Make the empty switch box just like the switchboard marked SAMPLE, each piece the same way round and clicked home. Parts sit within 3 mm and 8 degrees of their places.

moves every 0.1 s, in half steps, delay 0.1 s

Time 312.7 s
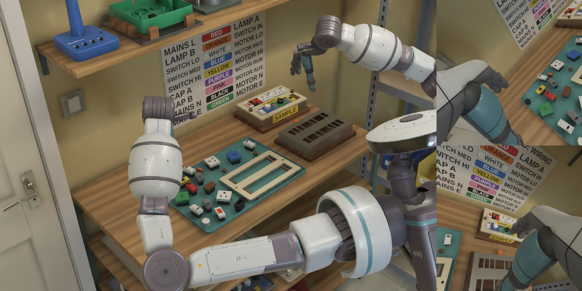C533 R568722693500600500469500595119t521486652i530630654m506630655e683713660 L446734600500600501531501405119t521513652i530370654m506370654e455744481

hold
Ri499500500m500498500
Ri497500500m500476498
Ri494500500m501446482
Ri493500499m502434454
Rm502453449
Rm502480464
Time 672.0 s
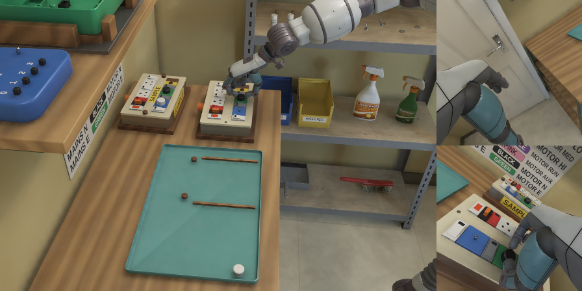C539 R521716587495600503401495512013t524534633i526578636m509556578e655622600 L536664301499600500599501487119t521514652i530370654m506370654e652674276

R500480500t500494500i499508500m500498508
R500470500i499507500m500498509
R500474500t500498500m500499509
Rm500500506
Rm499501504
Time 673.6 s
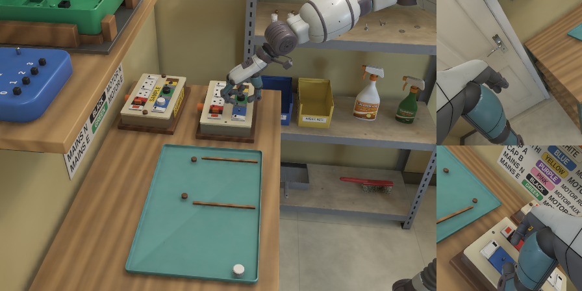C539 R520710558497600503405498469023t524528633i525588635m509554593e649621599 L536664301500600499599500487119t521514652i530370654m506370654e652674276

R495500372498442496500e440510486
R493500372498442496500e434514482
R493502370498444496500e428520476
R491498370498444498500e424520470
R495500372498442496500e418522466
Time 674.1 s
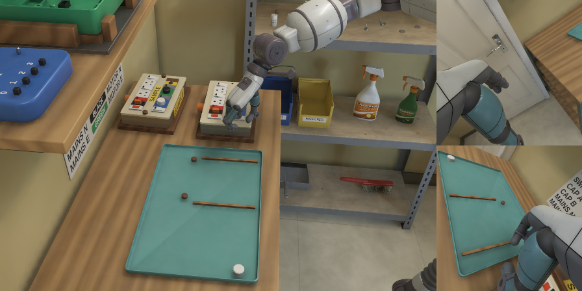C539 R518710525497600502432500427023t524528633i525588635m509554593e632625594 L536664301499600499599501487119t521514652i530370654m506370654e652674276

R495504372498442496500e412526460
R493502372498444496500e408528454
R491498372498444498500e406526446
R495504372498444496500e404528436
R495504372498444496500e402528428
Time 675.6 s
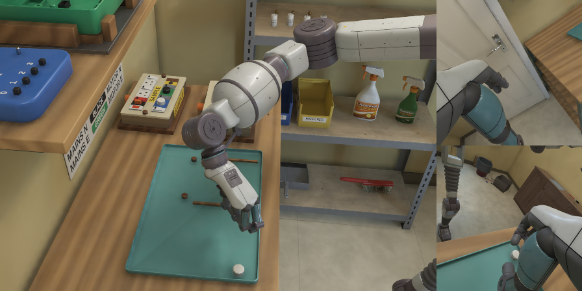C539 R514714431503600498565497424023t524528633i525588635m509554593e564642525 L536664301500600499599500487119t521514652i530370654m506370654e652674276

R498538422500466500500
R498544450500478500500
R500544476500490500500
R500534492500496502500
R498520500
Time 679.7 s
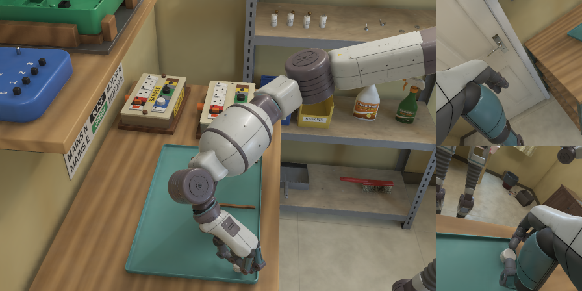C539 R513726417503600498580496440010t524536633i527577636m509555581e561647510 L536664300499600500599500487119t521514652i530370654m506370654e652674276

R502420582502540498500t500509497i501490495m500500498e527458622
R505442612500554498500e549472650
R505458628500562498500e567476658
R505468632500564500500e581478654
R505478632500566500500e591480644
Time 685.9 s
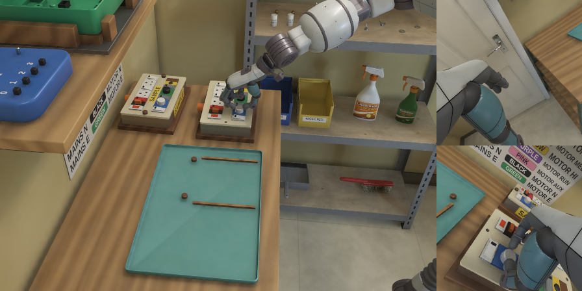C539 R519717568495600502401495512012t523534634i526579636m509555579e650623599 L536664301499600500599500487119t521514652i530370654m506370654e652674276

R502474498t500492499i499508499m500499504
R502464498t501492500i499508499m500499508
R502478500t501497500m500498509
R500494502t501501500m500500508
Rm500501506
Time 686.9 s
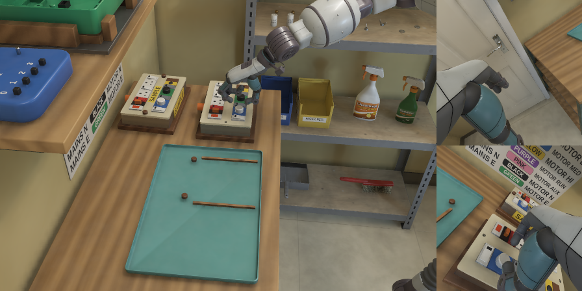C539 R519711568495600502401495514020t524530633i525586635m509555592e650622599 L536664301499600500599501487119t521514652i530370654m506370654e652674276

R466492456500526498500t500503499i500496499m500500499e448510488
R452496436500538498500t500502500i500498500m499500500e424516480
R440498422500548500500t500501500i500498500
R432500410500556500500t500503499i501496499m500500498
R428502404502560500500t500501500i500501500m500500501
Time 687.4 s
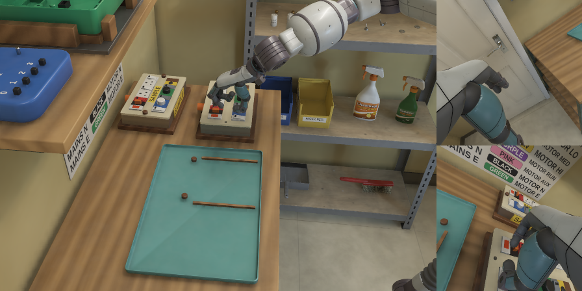C539 R504710550497600502414496551014t524534632i526581635m508555591e631628593 L536664301500600499599500487119t521514652i530370654m506370654e652674276

R424504402502560500500i500501500m500500501e356544425
R424510404502560500500e356540411
R426514404502560500500e360540397
R434524412504554500500e375542393
R446540426504544500500e400542398
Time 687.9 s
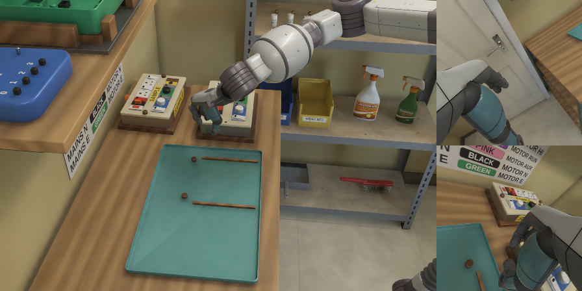C539 R488713529498600503446496584015t524533633i526583635m508555593e597638571 L536664301500600499599500487119t521514652i530370654m506370654e652674276

R462552448502532500500
R478550472502518502500
R494546492
R500536500
R500520500500500500500
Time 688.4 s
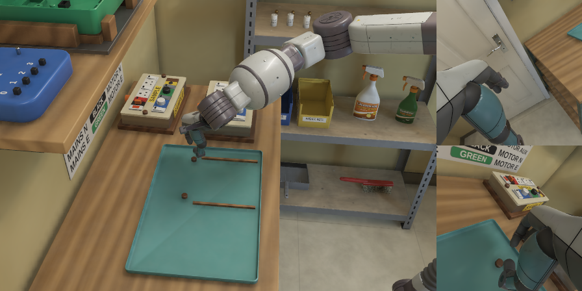C539 R482725523498600504460495591015t524533633i526583635m508555593e587646559 L536664301500600499599500487119t521514652i530370654m506370654e652674276

R500512498
hold
hold
hold
R500512500
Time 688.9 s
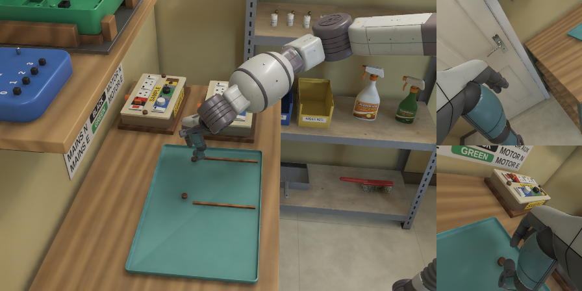C539 R482726522498600504460495591015t524533633i526583635m508555593e587647558 L536664301499600500599500487119t521514652i530370654m506370654e652674276

R500526500
R500536500e498512494
R500534500e498510496
R500528500e500508496
R500518500
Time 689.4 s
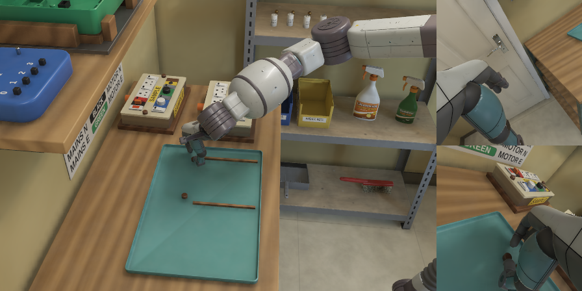C539 R482734522498600504460495591015t524533633i526583635m508555593e587650557 L536664301500600500599500487119t521514652i530370654m506370654e652674276

R500506500
hold
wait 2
Rt500501500i500499500
Rt500505500i500496500
hold
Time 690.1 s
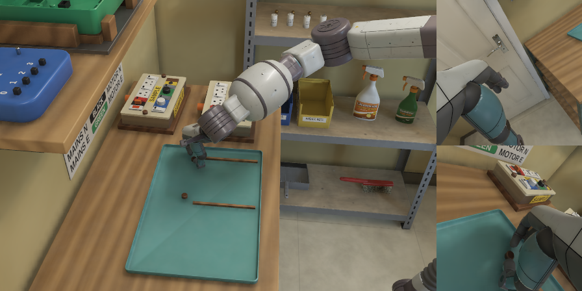C539 R482734522498600504460495591013t524535633i526582635m508555593e587650556 L536664301499600500599500487119t521514652i530370654m506370654e652674276

Ri501496500
Ri501496500
Ri501496500
Rt500501500i500496500
Rt500503500i500496500
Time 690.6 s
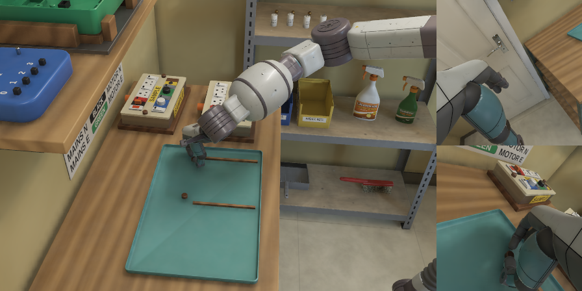C539 R482734522498600504460495591006t525539633i527575635m508555593e587650556 L536664301499600500599500487119t521514652i530370654m506370654e652674276

Rt500503500i500496500
Rt499504500i500496500
Rt499500500i500498500
Rt500501499m500500499
R500502500t501503498i501497498m500500496
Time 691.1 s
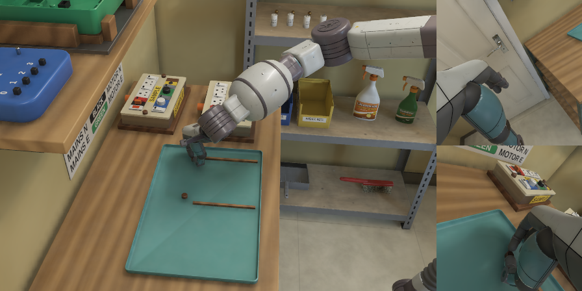C539 R482734522498600504460495591003t524540633i527572636m508555593e587650556 L536664301499600500599500487119t521514652i530370654m506370654e652674276

Rt501505497i501495497
Rt501505498m500500496
Rt501506498i501494498m500500496
Rm500500496
Rm501500496
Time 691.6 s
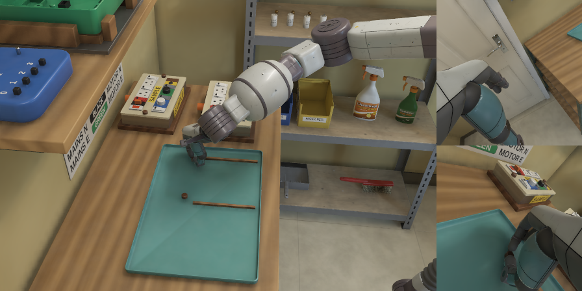C539 R482734522498600504460495591003t524540633i527572636m508555585e587650556 L536664301499600500599500487119t521514652i530370654m506370654e652674276

Rm501500496
hold
Rm500500496
R500498500
R500478500
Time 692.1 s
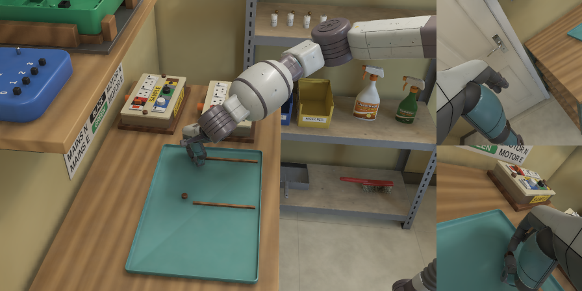C539 R482734522498600504460495591003t524540633i527572636m509555580e587650556 L536664301500600500599500487119t521514652i530370654m506370654e652674276

R500452504m500501498
R504424516500496502500
R512412532500490500500e524452548
R522418566500480500500e550444572
R530434596500470498500e576444588
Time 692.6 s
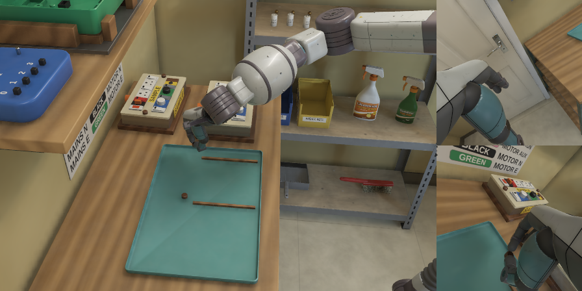C539 R484717528497600505453495588003t524540633i527572636m509556578e592641566 L536664300499600500599501487119t521514652i530370654m506370654e652674276

R541460618498464498500e600454596
R543474626498462498500e608458591
R545484630498460500500e614462581
R543488628498460500500e614464571
R545490628498460500500e612466561
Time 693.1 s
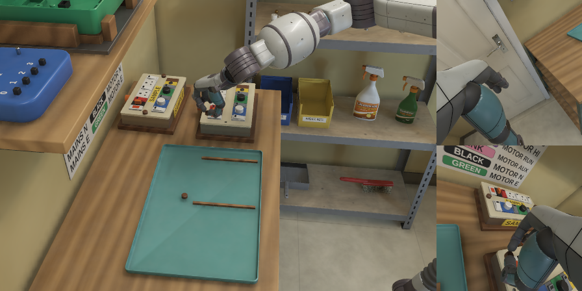C539 R495709559497600503427495568003t524540633i527572636m509556578e619630587 L536664301499600500599501487119t521514652i530370654m506370654e652674276

R547498628500460500500e606470551
R545500630500460502500e600470542
R543500630498460502500e590470534
R543504630498460502500e578474526
R543508628500460502500
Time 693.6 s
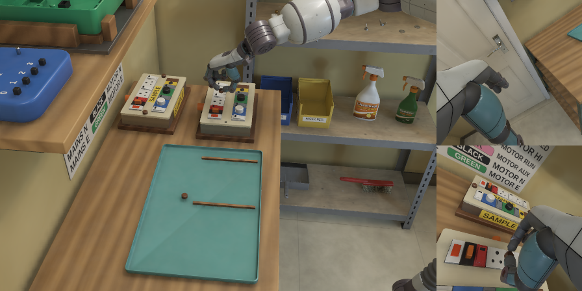C539 R506709591496600503408496538003t524541633i527572636m509556578e642623597 L536664301499600500599500487119t521514652i530370654m506370654e653674276

R539508618500464502500
R534514604500470500500
R526520580500476500500
R518524558500482502500
R510528532
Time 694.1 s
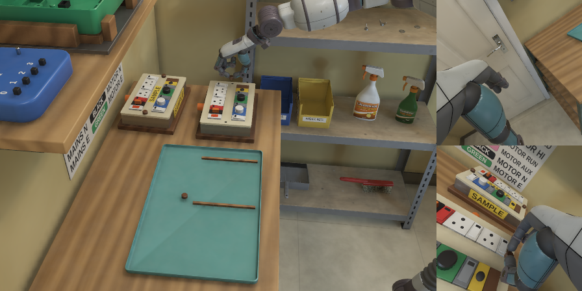C539 R514713614495600502401495514003t524541633i527572636m509556578e649622599 L536664301499600500599501487119t521514652i530370654m506370654e653674276

R504528514
R500516502
R500506500500500500500
hold
hold
hold
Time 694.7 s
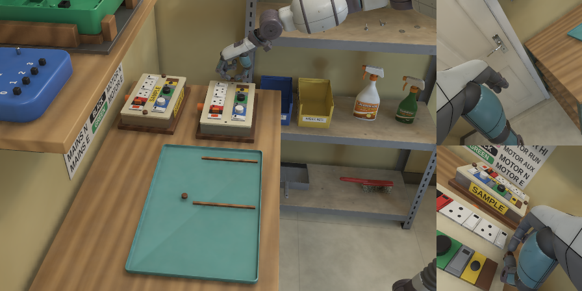C539 R515717616495600502401495513003t524541633i527572636m509556578e649623598 L536664301499600500599500487119t521514652i530370654m506370654e652674276

R502502500
R502504500502500498500
R502506500
R500508498
R500510500
R500510500
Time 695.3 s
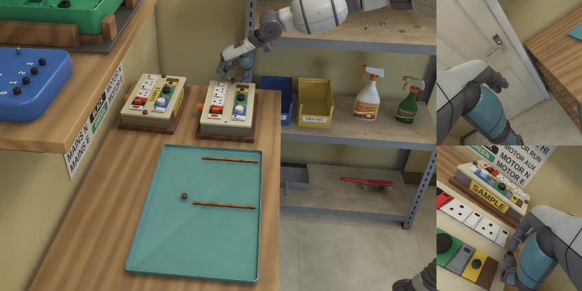C539 R515718616496600503401495513003t524541633i527572636m509556578e648624598 L536664301499600500599500487119t521514652i530370654m506370654e652674276

R500510500
R500510500
hold
hold
R500510500
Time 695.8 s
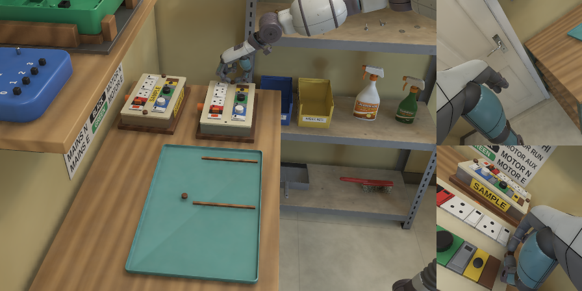C539 R515719616496600503401495513003t524541633i527572636m509556578e648624598 L536664300499600500599500487119t521514652i530370654m506370654e653674276

R500516500
R500520500
R502526500
hold
R500520500
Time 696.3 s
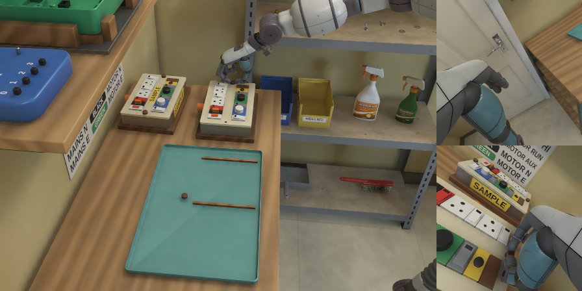C539 R515720616495600503401495513003t524541632i527573635m509556578e647625598 L536665300500600500599500487119t521514652i530370654m506370654e653674276

R500510500
R500502500e500492502
R500500500
hold
hold
hold
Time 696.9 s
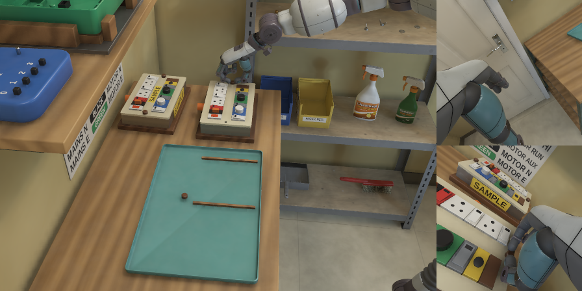C539 R515720616496600503401495513003t524541633i527573636m509556578e647624598 L536664301499600500599500487119t521514652i530370654m506370654e652674276

R500500500t500504499i500495498
R500498500t500501499i500498499
Rt500499500i501500500
R500496500i500501500
R500494500t500499500i500502500
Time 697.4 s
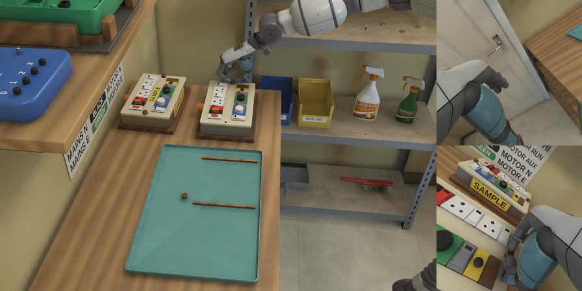C539 R515720616496600503401495513003t524540633i527573636m509556578e647624598 L536664301499600500599500487119t521514652i530370654m506370654e652674276

R500490500t500498500m500500501
R502480500t500495500i499506499m500499506
R500470500t500493501i499508499m500499507
R500476500t500495500m500500507
Rt500498500m499500507
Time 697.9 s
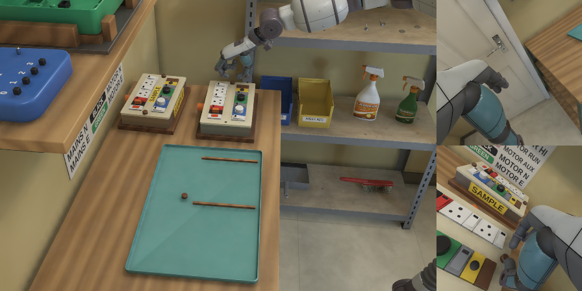C539 R515714616496600503401495513014t524534633i526582635m509555586e649622599 L536664301499600500599501487119t521514652i530370654m506370654e652674276

Rm499500507
Rm500499505
hold
R500500500m500500501
R498494490500502500500t500499500i499501500
R492484472500506500500
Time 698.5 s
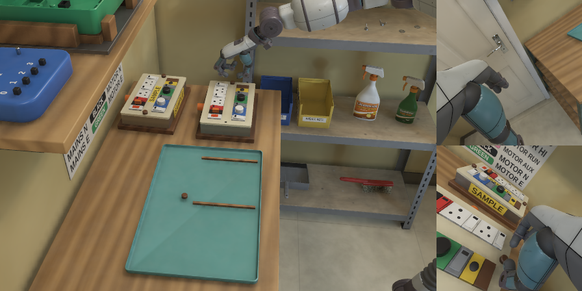C539 R515714616496600503401495513014t524534633i526582635m509554593e649622599 L536664301499600500599500487119t521514652i530370654m506370654e652674276

R484482444500512500500i500501500
R478486416500516500500
R471492392500522500500
R467494378500526500500e462508490
R463498372500528500500e448512486
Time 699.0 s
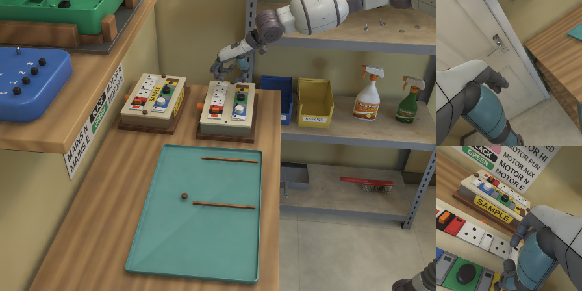C539 R510711597496600503404495526015t524533633i526583635m508554593e645623598 L536664301499600499599500487119t521514652i530370654m506370654e652674276

R461498368498528500500e436518480
R463502366498530498500e428526474
R463498366500530500500e420526468
R465502366500528500500e412528462
R465504368500528498500e404530454
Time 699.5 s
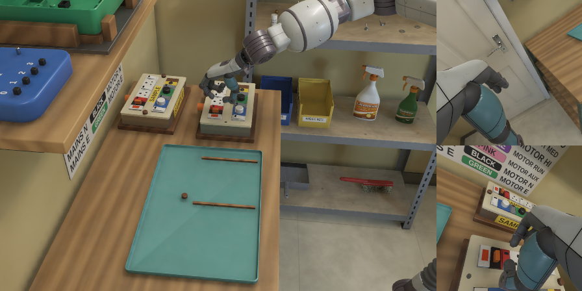C539 R500710564496600503414495550015t524533633i526583635m508554593e627628591 L536664301500600499599500487119t521514652i530370654m506370654e652674276

R463502368500528498500e398532444
R463502366500530498500e394532435
R463506366500530498500e394532427
R463506366502528498500e392532417
R463506366502528500500e394532409
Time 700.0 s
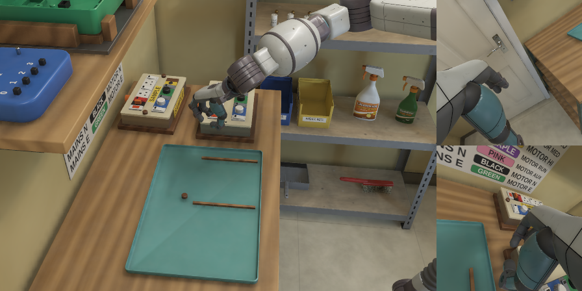C539 R491711530497600503429496571015t524533633i526583635m508554593e601636575 L536664301500600499599500487119t521514652i530370654m506370654e652674276

R463508366500528500500e398532398
R463512366500528498500e401532388
R465516368500528498500e407532380
R467524376502526498500e419532380
R471530390502524500500e433532386
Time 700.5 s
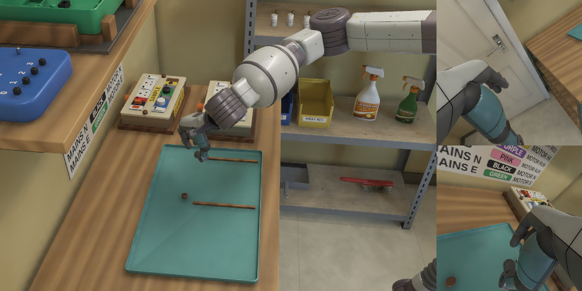C539 R481714494498600503451496587015t524533633i526583635m508554593e578645548 L536664301500600499599500487119t521514652i530370654m506370654e652674276

R478538416502518500500e454528408
R488548448500512500500
R494548476
R498538494
R500524500
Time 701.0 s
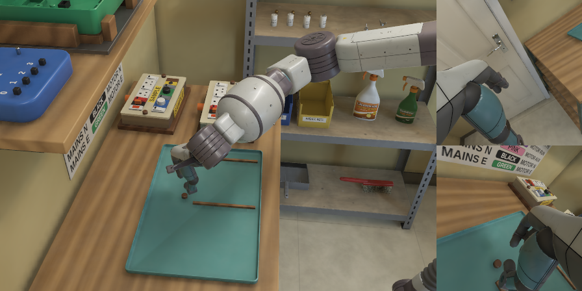C539 R477724481498600504460496591015t524533633i526583635m508554593e571651532 L536664300500600500599500487119t521514652i530370654m506370654e652674276

hold
hold
hold
hold
R498514500
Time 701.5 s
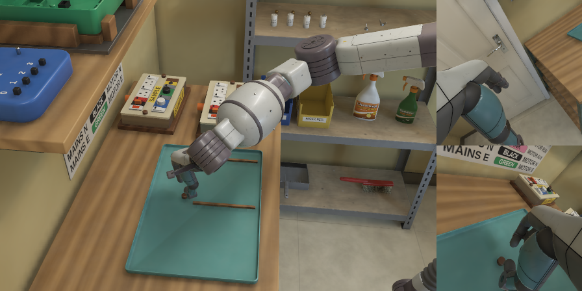C539 R477726481498600504459496591015t524533633i526583635m508554593e571652532 L536664301499600500599500487119t521514652i530370654m506370654e652674276

R498528500
R498538498
R498536500
R498528498e500506490
R502520500
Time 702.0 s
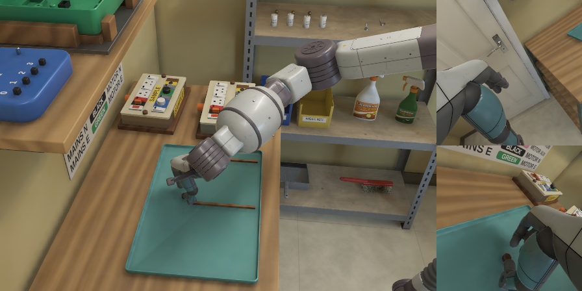C539 R477733481498600504459496591015t524533633i526583635m508554593e572656530 L536664301499600500599500487119t521514652i530370654m506370654e652674276

hold
R502504500
hold
hold
hold
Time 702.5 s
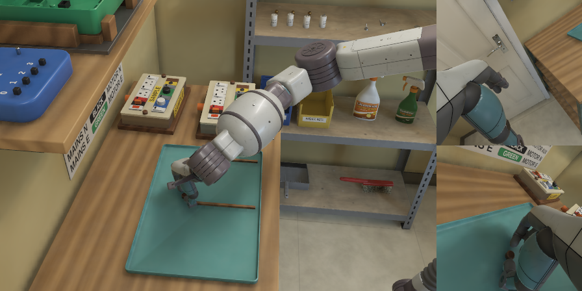C539 R477735481498600504459496591015t524533633i526583635m508554593e572656530 L536664301499600500599500487119t521514652i530370654m506370654e652674276

Rt500501500i500498500
Rt500505500i500495500
hold
Ri500495500
Ri500495500
Rt500501500i500495500
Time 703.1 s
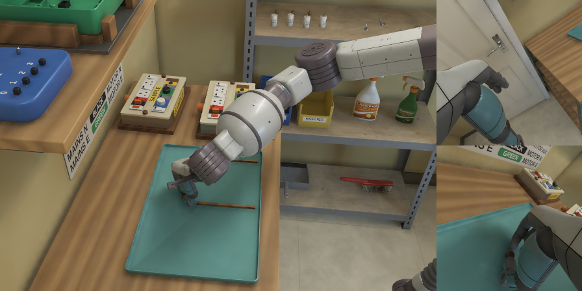C539 R477735481498600504459496591006t524538633i526576636m508554593e572656530 L536664301499600500599500487119t521514652i530370654m506370654e652674276

Rt500502500i500495500
Rt500503500i500495500
Rt500504500i501495500
Rt501500500i500499499
Rt501502499i501497498m500500499
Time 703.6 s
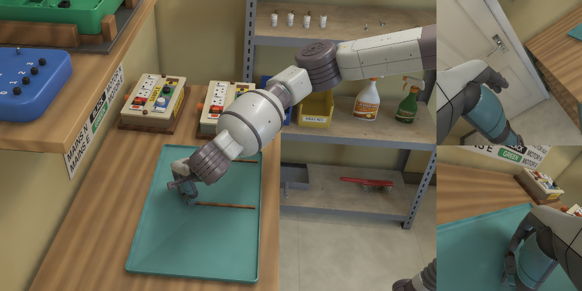C539 R477735481498600504459496591003t524540634i527572636m508554593e572655530 L536664301499600500599500487119t521514652i530370654m506370654e652674276

Rt501503498m500500496
Rt500504498i501496498
Rm500500496
Rt500504499i500495498m500500496
Rm500500496
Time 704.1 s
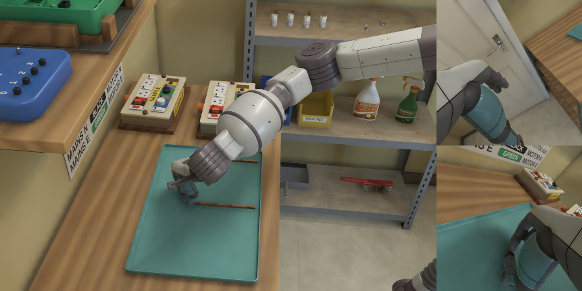C539 R477735481498600504459496591003t524540633i527572636m508555586e572656530 L536664301499600500599500487119t521514652i530370654m506370654e652674276

Rt500503499i500497499m500500496
hold
hold
R500480500
R500454502
